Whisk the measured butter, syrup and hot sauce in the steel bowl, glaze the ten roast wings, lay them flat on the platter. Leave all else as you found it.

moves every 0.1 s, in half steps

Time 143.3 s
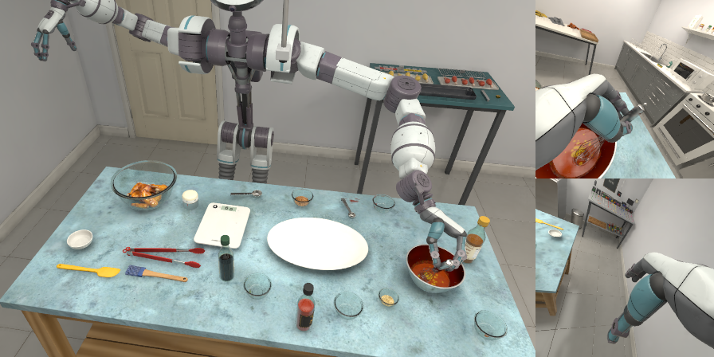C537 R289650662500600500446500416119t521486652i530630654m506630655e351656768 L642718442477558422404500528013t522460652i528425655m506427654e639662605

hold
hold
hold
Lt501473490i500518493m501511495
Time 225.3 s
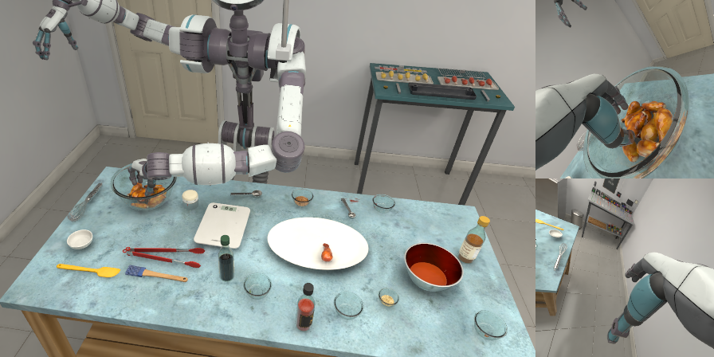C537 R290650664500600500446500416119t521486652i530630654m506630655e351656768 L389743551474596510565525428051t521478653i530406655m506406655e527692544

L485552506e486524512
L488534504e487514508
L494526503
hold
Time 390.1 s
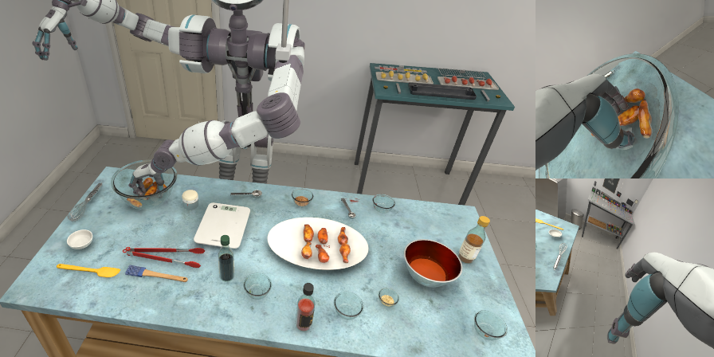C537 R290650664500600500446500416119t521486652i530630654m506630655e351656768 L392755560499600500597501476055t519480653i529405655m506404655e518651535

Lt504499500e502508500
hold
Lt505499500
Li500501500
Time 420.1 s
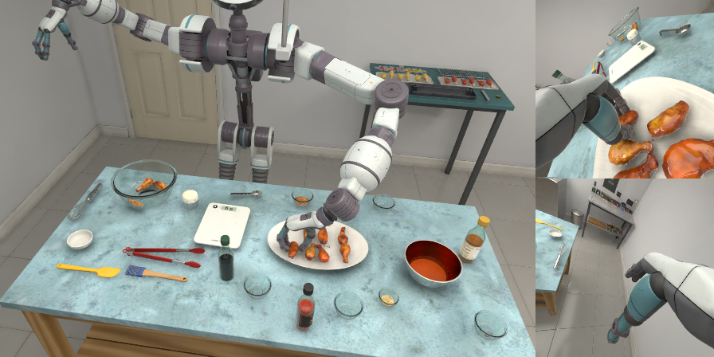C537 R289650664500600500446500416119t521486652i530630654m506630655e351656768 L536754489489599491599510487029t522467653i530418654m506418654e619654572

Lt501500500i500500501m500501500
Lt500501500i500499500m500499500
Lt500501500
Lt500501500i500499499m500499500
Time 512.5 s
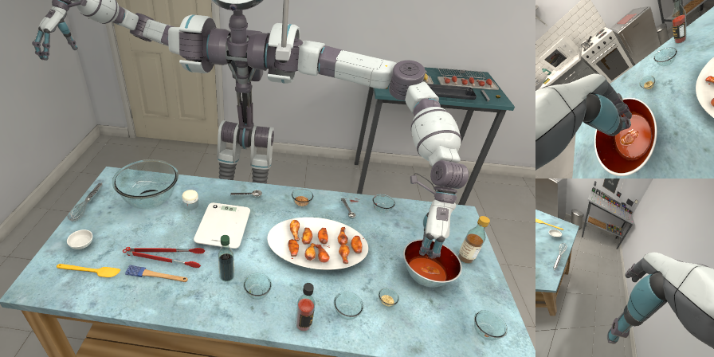C537 R289650664500600500446500416119t521486652i530630654m506630655e351656768 L639732468500600499522501598000t521450653i530435655m506437654e639647602

hold
hold
hold
hold
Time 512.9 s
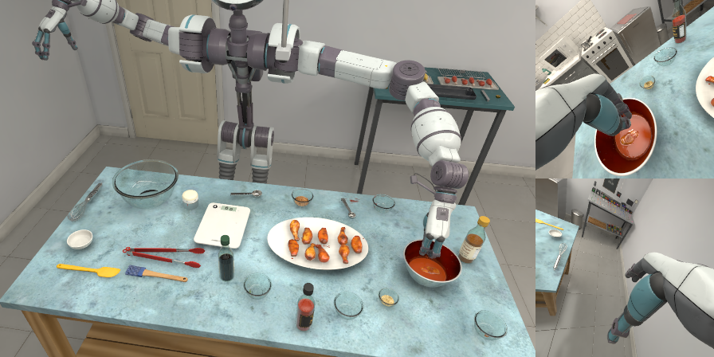C537 R290650664500600500446500416119t521486652i530630654m506630655e351656768 L639732468500600499522501598000t521450653i530435655m506437654e639647602

hold
hold
hold
hold
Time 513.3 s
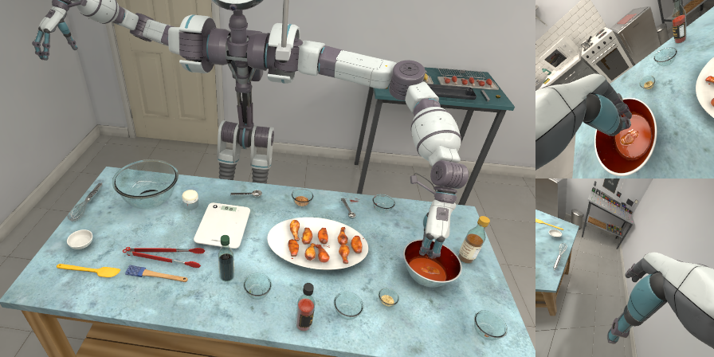C537 R289650664500600500446500416119t521486652i530630654m506630655e351656768 L639732468500600499522501598000t521450653i530435655m506437654e639647602

hold
hold
hold
hold
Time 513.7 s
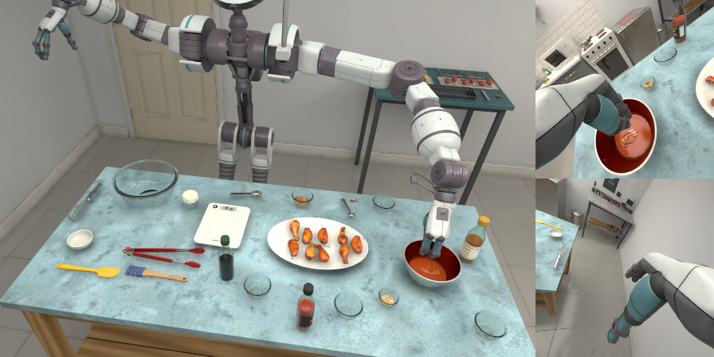C537 R289650664500600500446500416119t521486652i530630654m506630655e351656768 L639732468500600499522501598000t521450653i530435655m506437654e639647602

hold
hold
hold
hold
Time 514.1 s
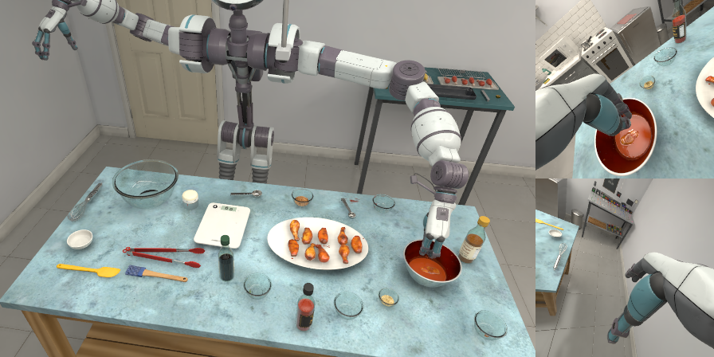C537 R289650664500600500446500416119t521486652i530630654m506630655e351656768 L639732468500600499522501598000t521450653i530435655m506437654e639647602

hold
hold
hold
hold
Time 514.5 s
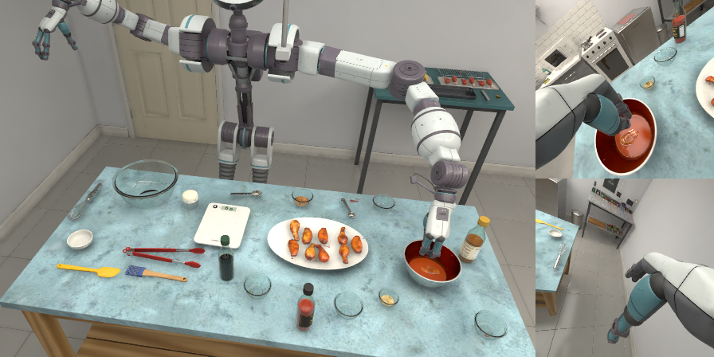C537 R289650664500600500446500416119t521486652i530630654m506630655e351656768 L639732468500600499522501598000t521450653i530435655m506437654e639647602

hold
hold
hold
hold
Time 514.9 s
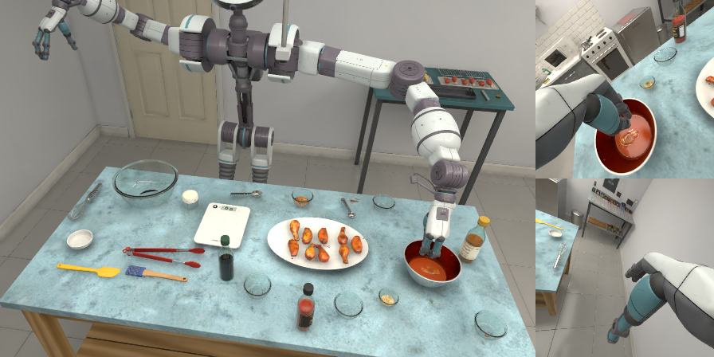C537 R289650664500600500446500416119t521486652i530630654m506630655e351656768 L639732468500600499522501598000t521450653i530435655m506437654e639647602

hold
hold
hold
hold
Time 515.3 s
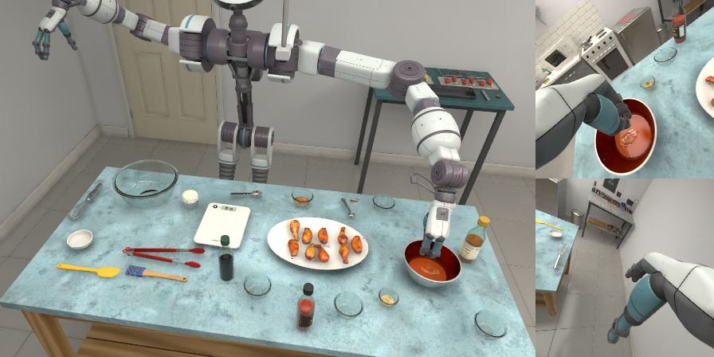C537 R289650664500600500446500416119t521486652i530630654m506630655e351656768 L639732468500600499522501598000t521450653i530435655m506437654e639647602

hold
hold
hold
hold
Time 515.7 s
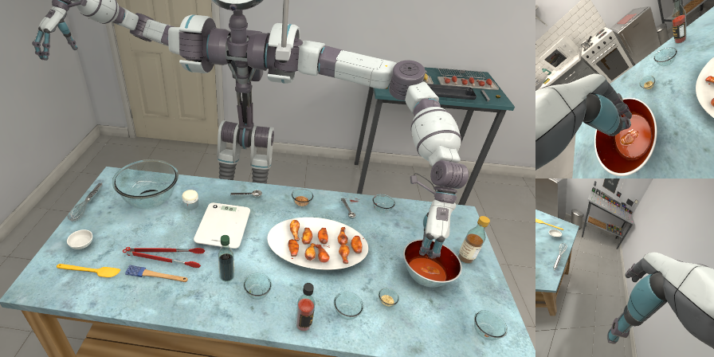C537 R289650664500600500446500416119t521486652i530630654m506630655e351656768 L639732468500600499522501598000t521450653i530435655m506437654e639647602

hold
hold
hold
hold
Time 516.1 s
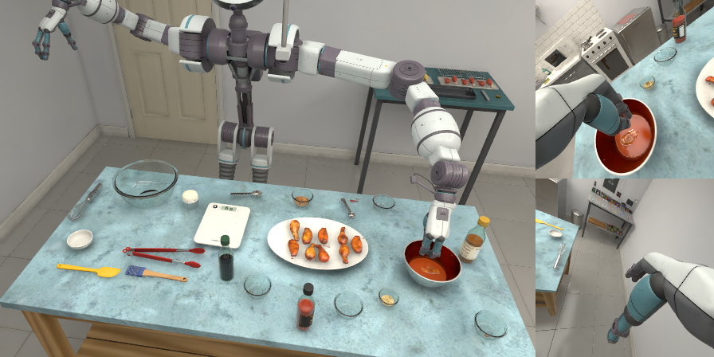C537 R289650664500600500446500416119t521486652i530630654m506630654e351656768 L639732468500600499522501598000t521450653i530435655m506437654e639647602

hold
hold
hold
hold
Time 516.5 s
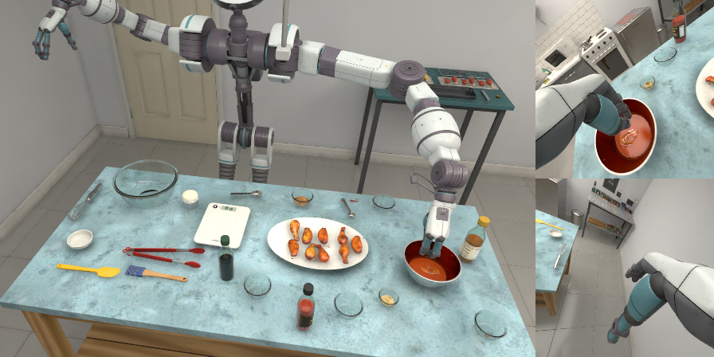C537 R289650664500600500446500416119t521486652i530630654m506630655e351656768 L639732468500600499522501598000t521450653i530435655m506437654e639647602

hold
hold
hold
hold
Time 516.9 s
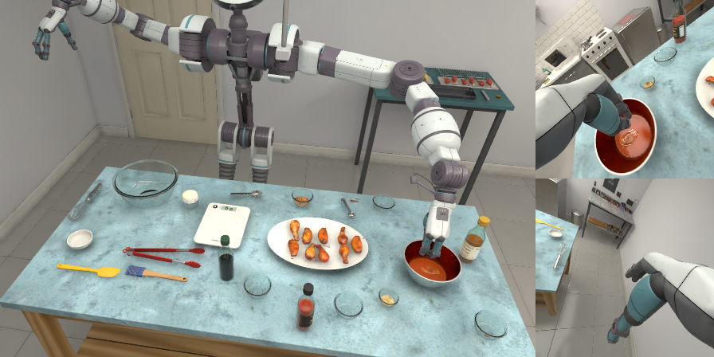C537 R289650664500600500446500416119t521486652i530630654m506630655e351656768 L639732468500600499522501598000t521450653i530435655m506437654e639647602

hold
hold
hold
hold
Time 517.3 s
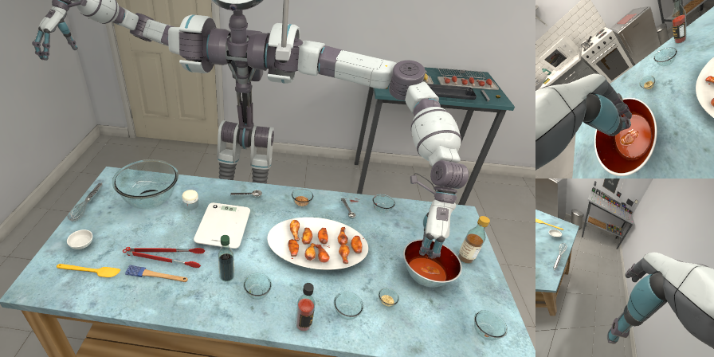C537 R289650664500600500446500416119t521486652i530630654m506630655e351656768 L639732468500600499522501598000t521450653i530435655m506437654e639647602

hold
hold
hold
hold
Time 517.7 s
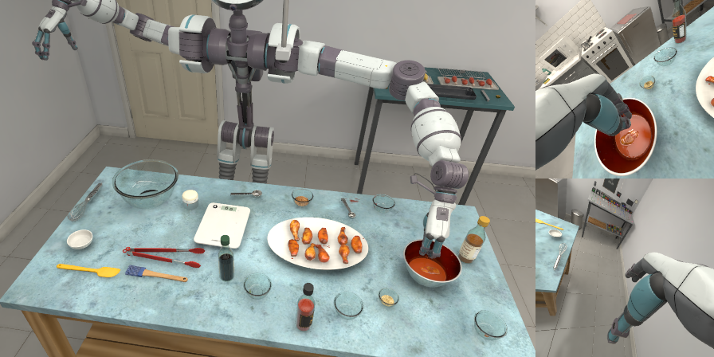C537 R289650664500600500446500416119t521486652i530630654m506630655e351656768 L639732468500600499522501598000t521450653i530435655m506437654e639647602

hold
hold
hold
hold
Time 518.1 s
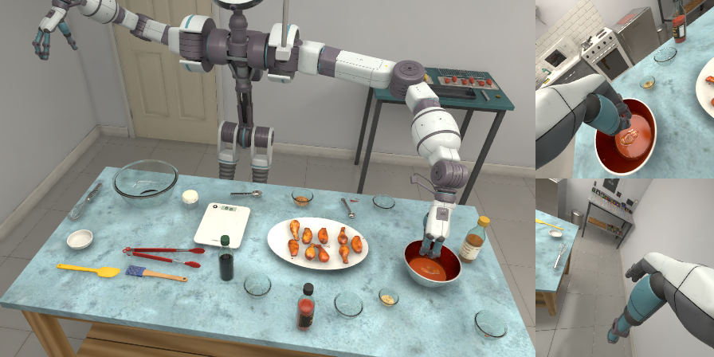C537 R289650664500600500446500416119t521486652i530630654m506630655e351656768 L639732468500600499522501598000t521450653i530435655m506437654e639647602

hold
hold
hold
hold
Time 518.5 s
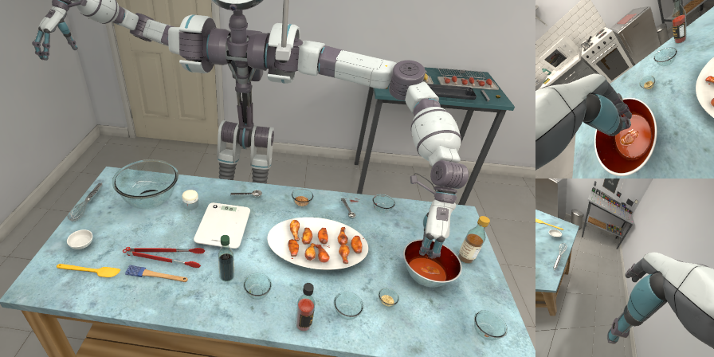C537 R289650664500600500446500416119t521486652i530630654m506630655e351656768 L639732468500600499522501598000t521450653i530435655m506437654e639647602

hold
hold
hold
hold
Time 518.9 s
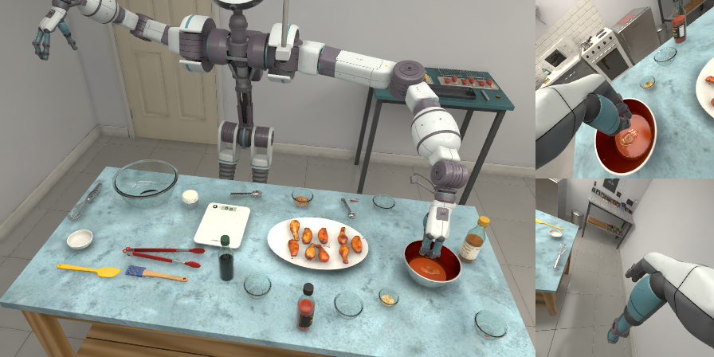C537 R289650664500600500446500416119t521486652i530630654m506630655e351656768 L639732468500600499522501598000t521450653i530435655m506437654e639647602

hold
hold
hold
hold
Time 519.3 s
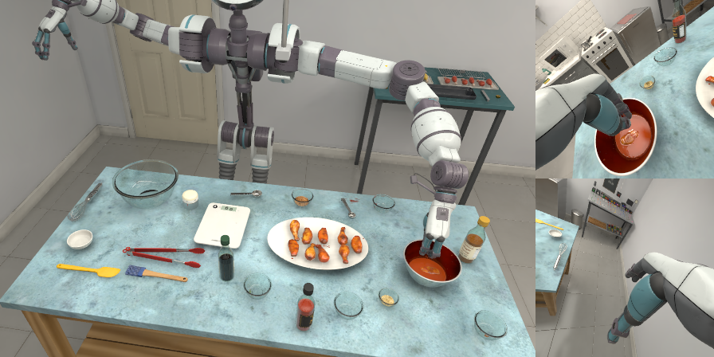C537 R289650664500600500446500416119t521486652i530630654m506630655e351656768 L639732468500600499522501598000t521450653i530435655m506437654e639647602

hold
hold
hold
hold
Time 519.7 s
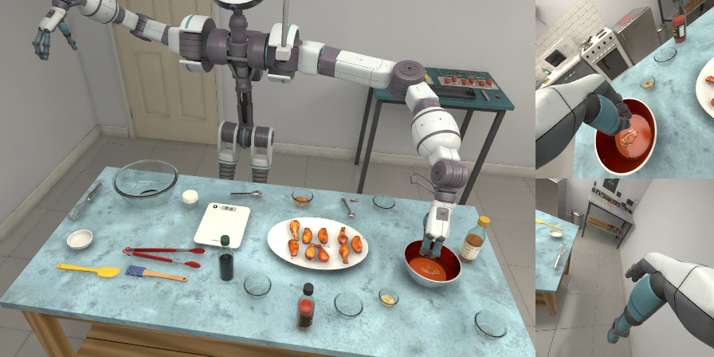C537 R289650664500600500446500416119t521486652i530630654m506630655e351656768 L639732468500600499522501598000t521450653i530435655m506437654e639647602

hold
hold
L502502500
L506506501499500496500t500501500i499500500m500497500
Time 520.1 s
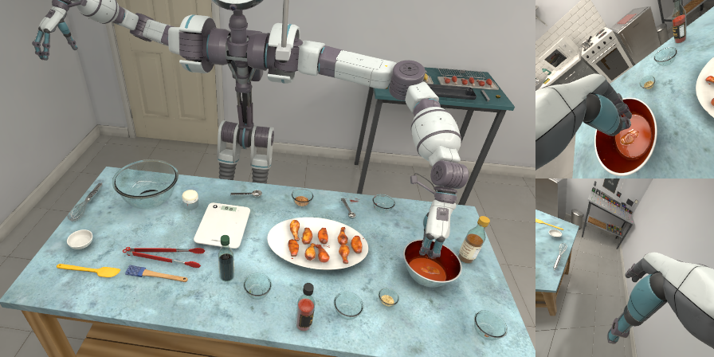C537 R289650664500600500446500416119t521486652i530630654m506630655e351656768 L640732468500600499522501598000t521450653i530435655m506437654e639647602

L512512500499500492500t500512501i500488501m500486501
L516514502498502488500t500522501i500478500m500475501
L518514501498502488500t500523500i500480500m500481500
L518514499498502488500i500484499m500485499
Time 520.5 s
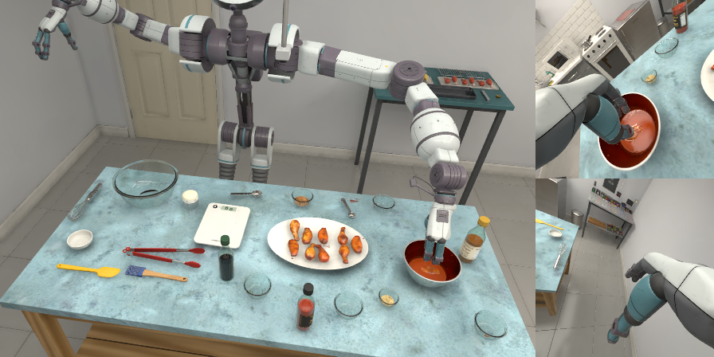C537 R289650664500600500446500416119t521486652i530630654m506630655e351656768 L643734468507600498523500597036t521471654i530415655m505415655e640647602

L518516499499500490500m500493500
L516518500499500490500
L514520502499500490500
L512522500497502492500
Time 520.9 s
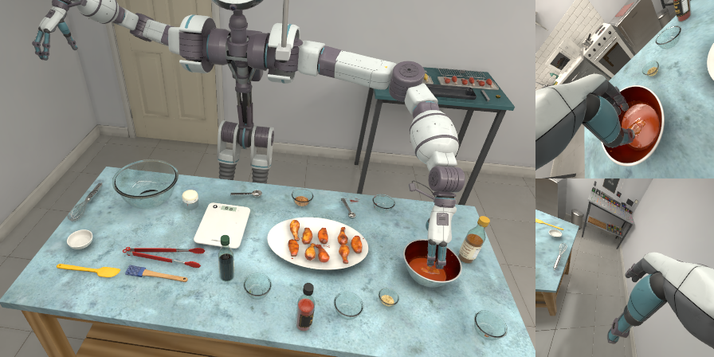C537 R289650664500600500446500416119t521486652i530630654m506630655e351656768 L647738468514599497523500597046t521476653i530409654m505409655e639648601

L510526501497502494500
L508528501499500496500
L504528501
L502530502500500498500
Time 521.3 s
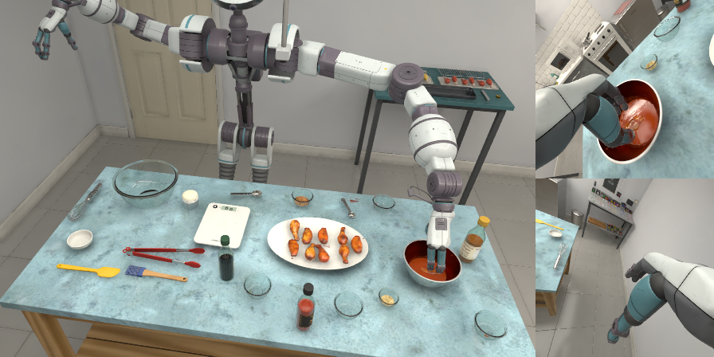C537 R290650664500600500446500416119t521486652i530630654m506630655e351656768 L648744468516599496523500597046t521476653i530409654m505409655e639649600

L500530500
L500528500
L500528500
L500526500
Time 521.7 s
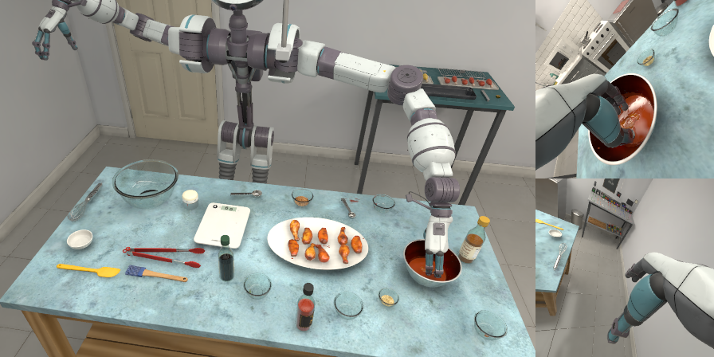C537 R290650664500600500446500416119t521486652i530630654m506630655e351656768 L648749468517599496523500597046t521476653i530409654m505409655e638651598

L500526500
L500522500
L500520500
L498516498
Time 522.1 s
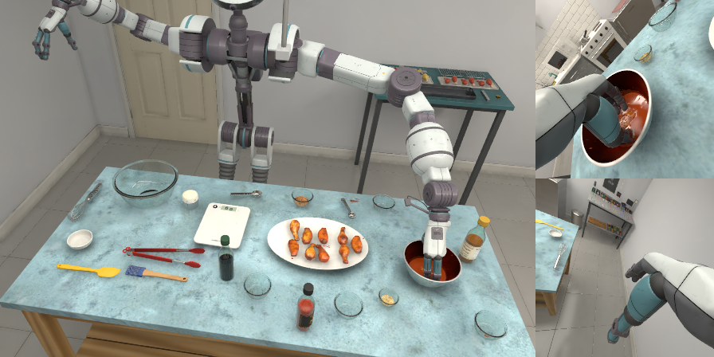C537 R289650664500600500446500416119t521486652i530630654m506630655e351656768 L648754468517598496523500597046t521475653i530409654m505409655e637652597

L499514496
L499508496
hold
hold
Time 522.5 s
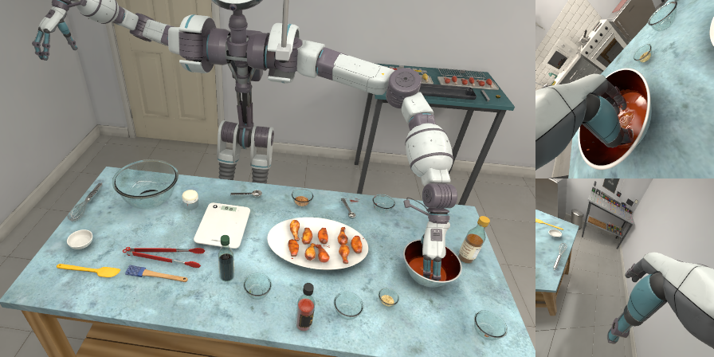C537 R289651664500600500446500416119t521486652i530630654m506630655e351656768 L648754467516599495523501597045t521475653i530410654m505409655e636653596

Li500498501
hold
Lt501500500
hold
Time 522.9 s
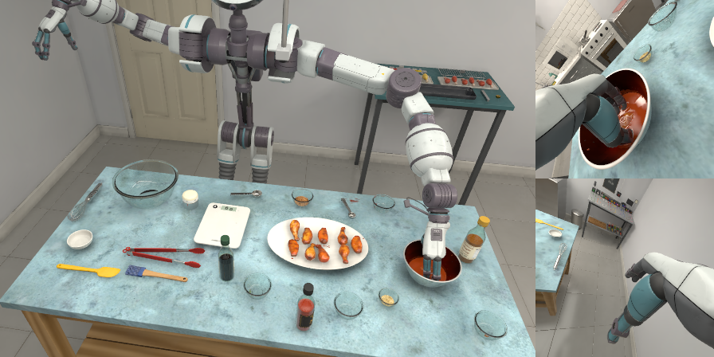C537 R289651664500600500446500416119t521486652i530630654m506630655e351656768 L648754467516599495523501597045t521475653i530410655m505409655e636653596

hold
Li500497501
hold
hold
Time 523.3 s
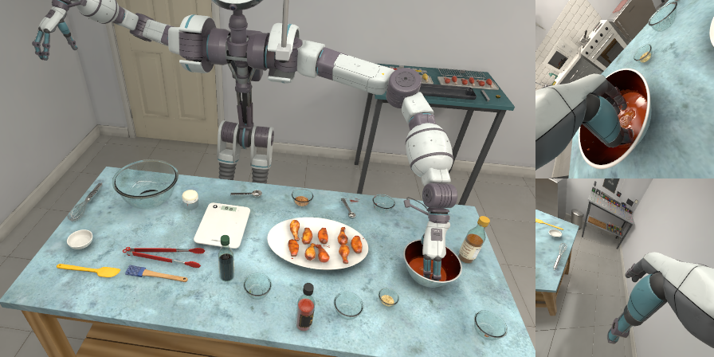C537 R289651664500600500446500416119t521486652i530630654m506630655e351656768 L648754467516599495523501597045t522475653i530410655m505409655e636653596

Lt500501501
Li500497500
hold
Lt500502500i500497500
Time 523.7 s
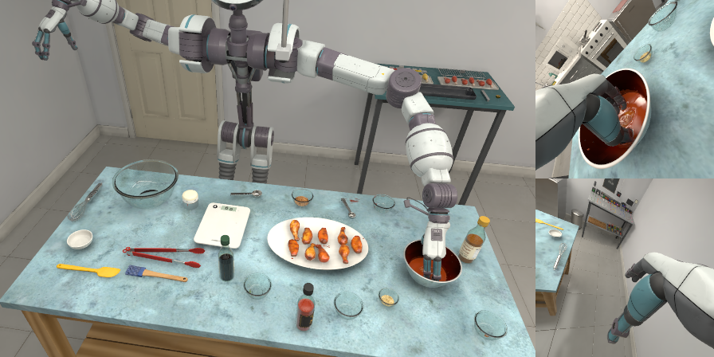C537 R289651664500600500446500416119t521486652i530630654m506630655e351656768 L648754467516599495523501597045t522474654i530409655m505409655e636653596

Li500497500
Li500497500
L500506500t500501500i500498500m500501500
Lt500496500i500504500m500505500
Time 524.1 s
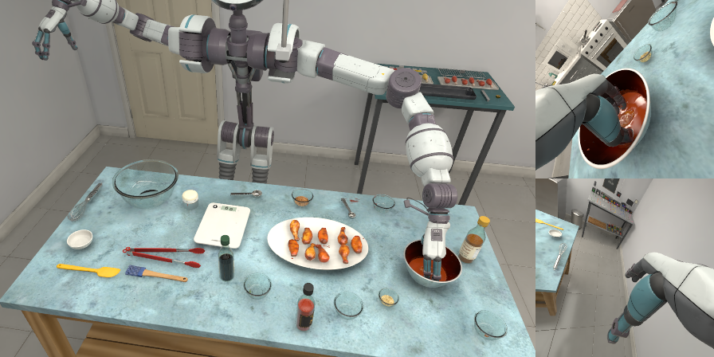C537 R289650664500600500446500416119t521486652i530630654m506630655e351656768 L648754467516599495523501597045t522474653i529408654m505410655e636653596

Lt500495500m500506500
Lm500506500
Lt500496500i500505500m500506500
Lt500496500i500505500m500506500
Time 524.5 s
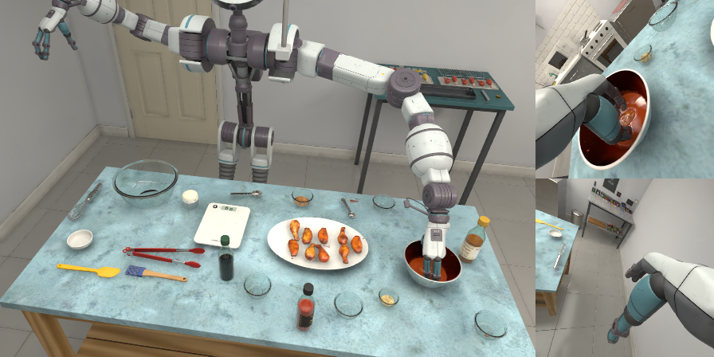C537 R289650664500600500446500416119t521486652i530630654m506630655e351656768 L648754467516599495523501597034t522469653i529411655m505417655e636653596

Lt500496500i500505500m500506500
Lt499499500i501506500m500503500
Lt499501500i501506500m500500499
Li500506500
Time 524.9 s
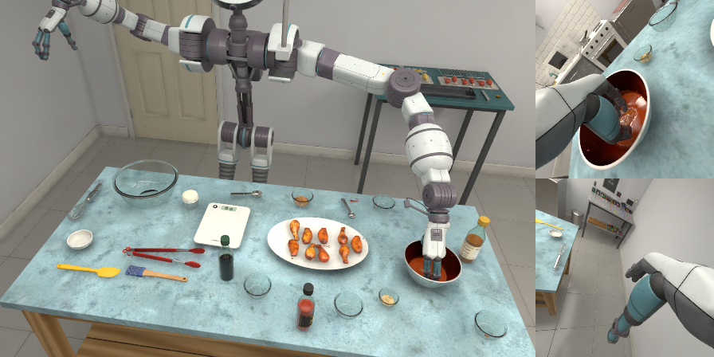C537 R289651664500600500446500416119t521486652i530630654m506630655e351656768 L648754467516599495523501597031t521469654i530416655m505419655e636653596

Li500507499
Lt500498499i500502499
Lt501494499i500504499m501502500
Lt501490498i500505498m501503499
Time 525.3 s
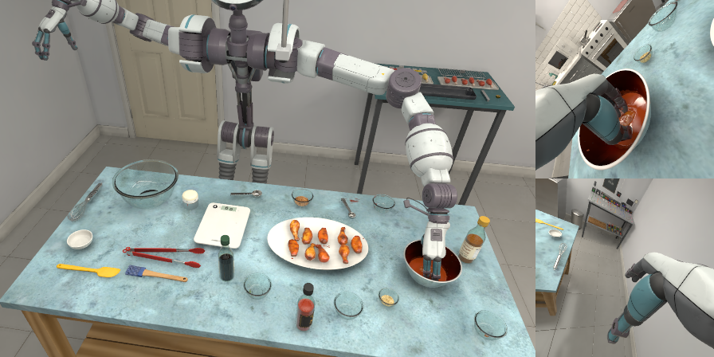C537 R289651664500600500446500416119t521486652i530630654m506630655e351656768 L648754467516599495523501597029t521468653i530418655m506420654e636653596

Lt501489498i500507498
Lm500503499
L502502502i500507499
L502500502
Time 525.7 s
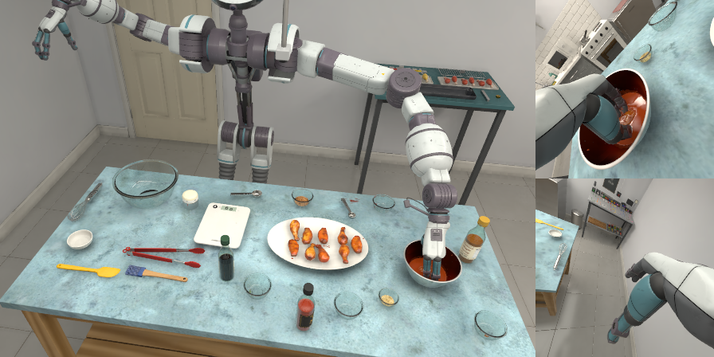C537 R289650664500600500446500416119t521486652i530630654m506630655e351656768 L648754467516599495523501597027t521467653i530418655m506420654e636653596

L502498500
L500498500
hold
hold
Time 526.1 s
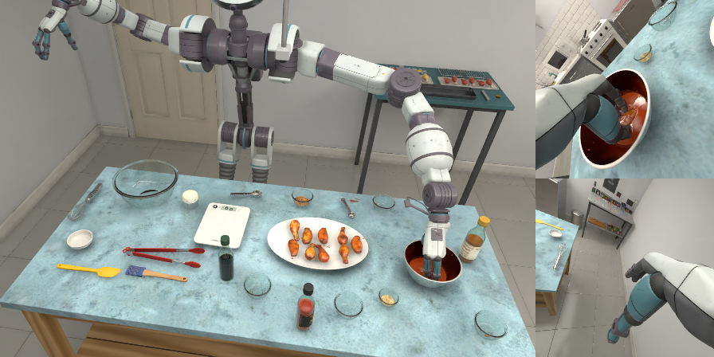C537 R290650664500600500446500416119t521486652i530630654m506630655e351656768 L648754467517598496523500597027t521467653i530419655m506420654e636653596

hold
hold
hold
hold
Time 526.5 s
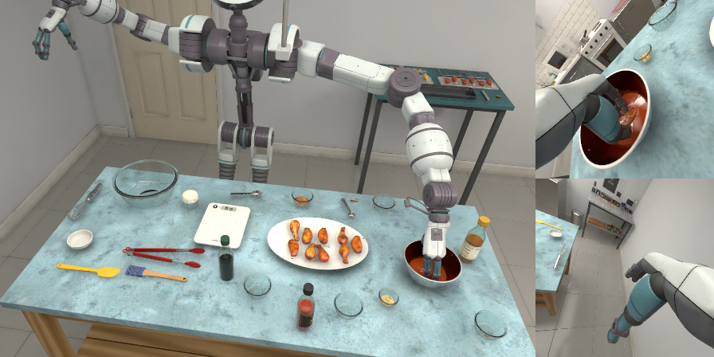C537 R289650664500600500446500416119t521486652i530630654m506630655e351656768 L648754467517598496523500597027t521467653i530419655m506420654e636653596

L500500500
hold
hold
hold
